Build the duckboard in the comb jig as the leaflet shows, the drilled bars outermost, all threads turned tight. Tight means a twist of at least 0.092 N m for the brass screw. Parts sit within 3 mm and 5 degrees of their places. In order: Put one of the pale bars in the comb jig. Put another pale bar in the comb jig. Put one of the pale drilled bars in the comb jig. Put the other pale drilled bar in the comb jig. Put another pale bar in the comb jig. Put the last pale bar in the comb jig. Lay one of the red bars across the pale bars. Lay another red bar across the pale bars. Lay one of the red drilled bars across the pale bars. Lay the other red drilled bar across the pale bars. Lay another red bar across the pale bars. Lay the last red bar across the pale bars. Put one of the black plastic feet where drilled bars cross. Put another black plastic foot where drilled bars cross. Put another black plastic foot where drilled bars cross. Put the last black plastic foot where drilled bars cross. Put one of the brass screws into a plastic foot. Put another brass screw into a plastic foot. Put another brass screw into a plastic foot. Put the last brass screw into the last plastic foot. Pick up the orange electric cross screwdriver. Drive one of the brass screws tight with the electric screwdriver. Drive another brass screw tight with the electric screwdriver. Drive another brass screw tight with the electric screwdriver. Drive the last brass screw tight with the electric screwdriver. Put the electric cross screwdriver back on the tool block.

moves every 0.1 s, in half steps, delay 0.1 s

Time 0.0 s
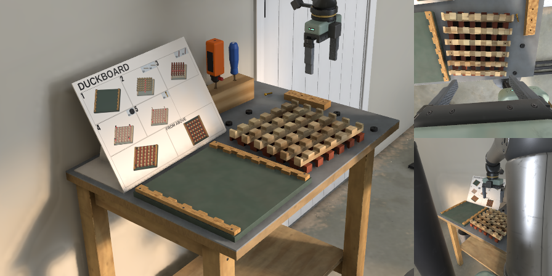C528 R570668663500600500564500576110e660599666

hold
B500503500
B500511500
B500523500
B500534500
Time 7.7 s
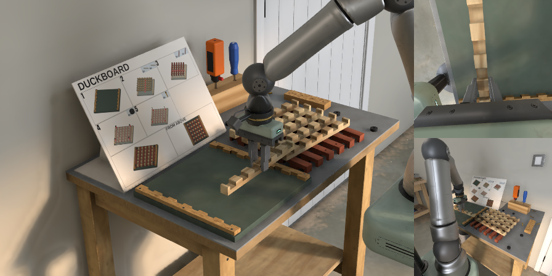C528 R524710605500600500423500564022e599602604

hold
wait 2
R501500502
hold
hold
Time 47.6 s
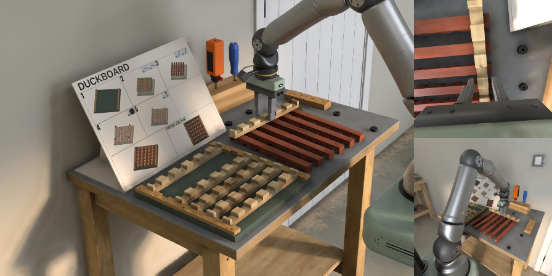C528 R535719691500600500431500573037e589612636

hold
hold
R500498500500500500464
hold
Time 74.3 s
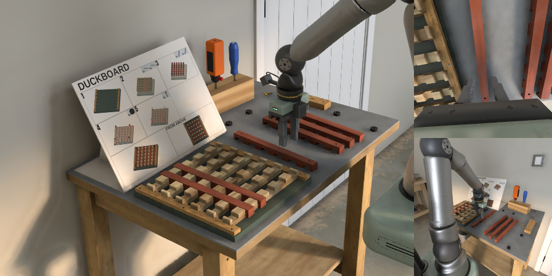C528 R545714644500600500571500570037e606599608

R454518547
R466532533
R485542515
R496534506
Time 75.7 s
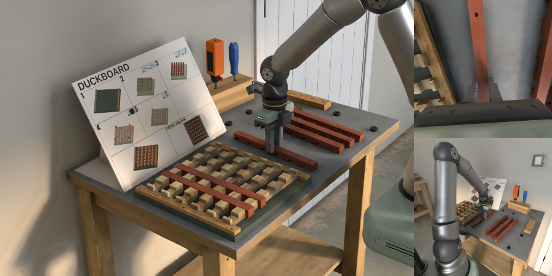C528 R538723651500600500571500570021e593604611

R500480500
R497458497
R488438487
R479432474
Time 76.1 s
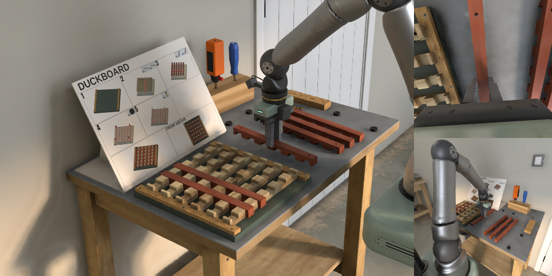C528 R537715650500600500571500570021e597602610

R461454451500498500500
R443486430500496500500
R433502421
R435502421500498500500
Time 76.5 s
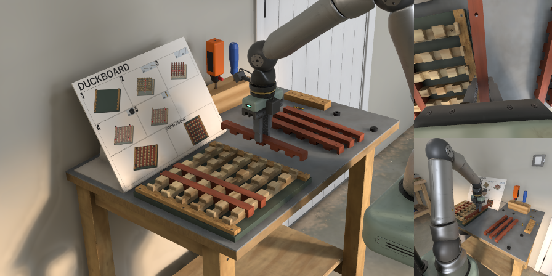C528 R524709634500600500570500572021e596603606

R435502421500496500500
R436502422498496501500e463520468
R436502422498496501500
R435502421
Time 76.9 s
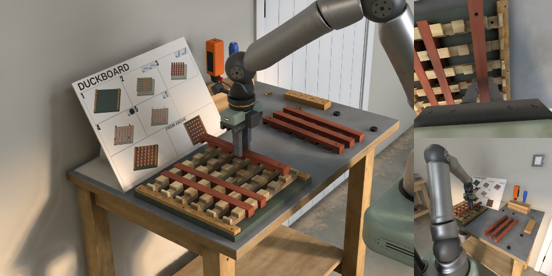C528 R511710619500600500568500573021e587607599

R436502422500498500500
R436502422501496502500
R436502422
R436500422498496501500
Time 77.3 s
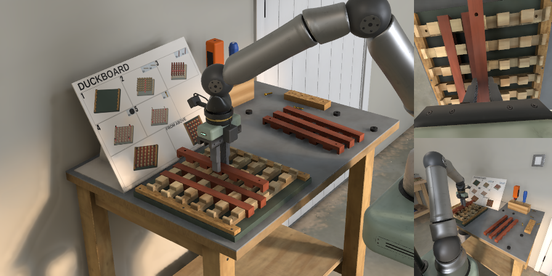C528 R497710601500600500566500575021e578613592

R439502424
R443502428500498500500
R453502444
R468500463501498502500
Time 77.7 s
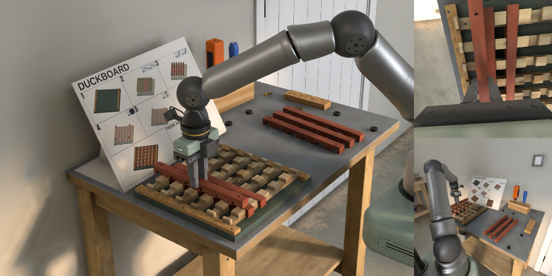C528 R484711586501600500565499576021e569622587

R484500481
hold
hold
hold
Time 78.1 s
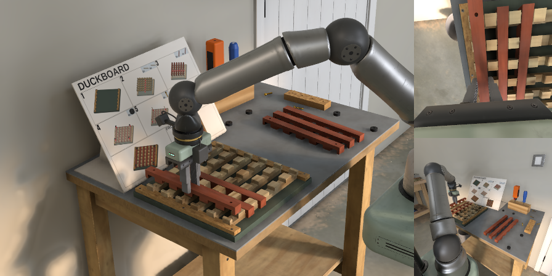C528 R482711583500600500565500576021e568623586

R501510502
R501520502
R501524502
R500522500
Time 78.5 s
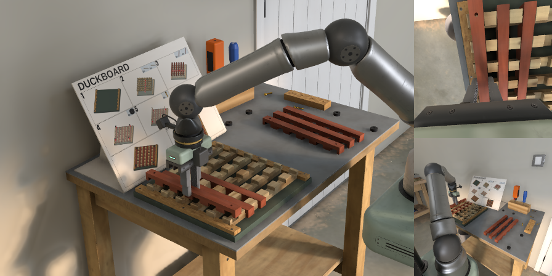C528 R482714584500600500565500576021e567624585

R500520500
R500520500
R500518500
R500516500
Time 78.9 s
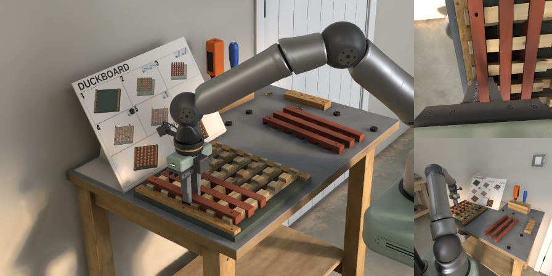C528 R482719584500600500564500576021e566626585

R500510500498500501500
hold
hold
R500500500
hold
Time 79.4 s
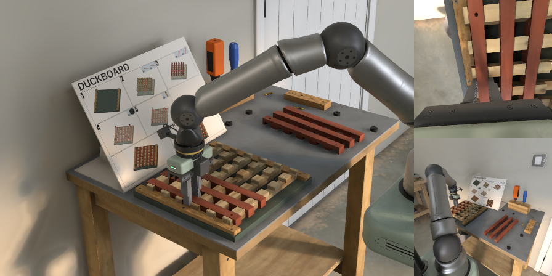C528 R482719584500600500565501576021e566626585

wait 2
R500500500500500500512
hold
R500502500
hold
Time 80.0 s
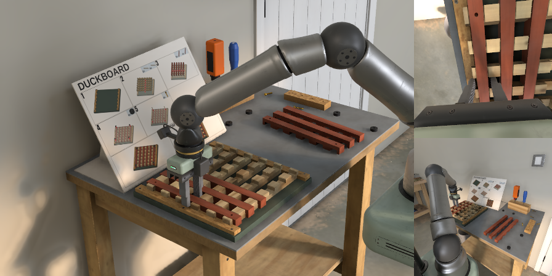C528 R482720584500600500565500576033e566626585

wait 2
R500498500
R500482500
R503462503500500500503
R524460521
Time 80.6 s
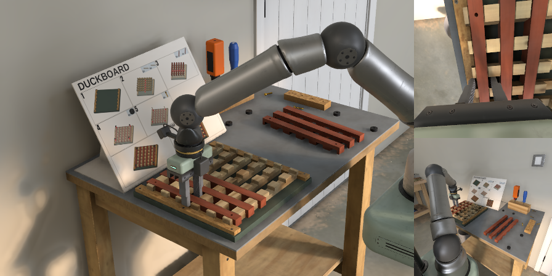C528 R483717584500600500565500576033e567624586

R549470545500502500500
R567482563
R574494569500502500500
R576500570499504498500
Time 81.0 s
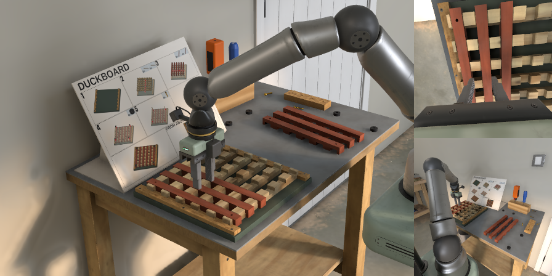C528 R494711594499600500565501576036e578614592

R576500570
R577500572502502499500
R576500570502504499500
R576500570
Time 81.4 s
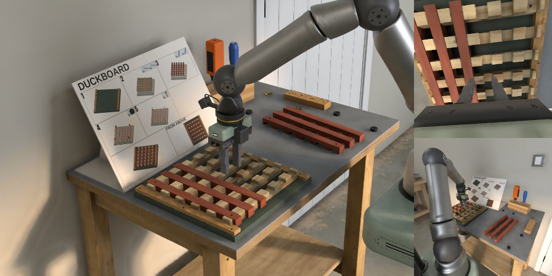C528 R513711612499600500567501574036e590606599

R576500570499502498500
R578500570499502498500
R576500570500504500500
R576500570
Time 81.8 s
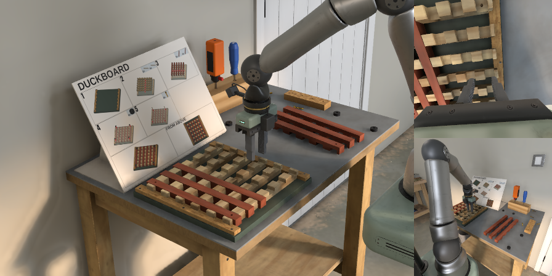C528 R528712626500600499569501573036e601601605

R576500570502502499500
R576500570501504497500
R576500570
R576500570500502500500
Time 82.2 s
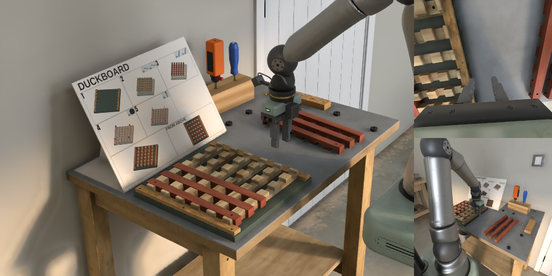C528 R545711641500600500570500571036e610598609

R576500570500504500500
R576500569
R573502567501502497500
R557506555502502499500
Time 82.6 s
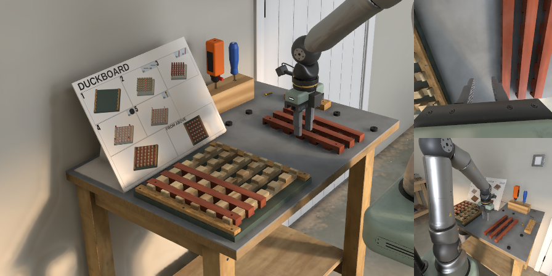C528 R564712659500600499572501570036e617597612

R539512536
R520510518
hold
hold
